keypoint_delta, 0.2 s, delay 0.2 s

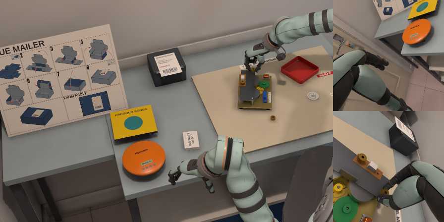R 212 1155 1311, 1 100 0, -95 1 31, 2, tips 13 30 104, 13 52 105, 6 37 55. L -16 1028 740, 0 100 0, 92 0 -40, 81, tips 13 10 103, 18 -89 104, 3 -89 105. Base. Camera 1222, -6 71 70, 100 8 0

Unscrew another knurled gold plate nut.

R500498502494501516504501487t500510496i502488496m500500498 L500500500501500500501500500 B500500500
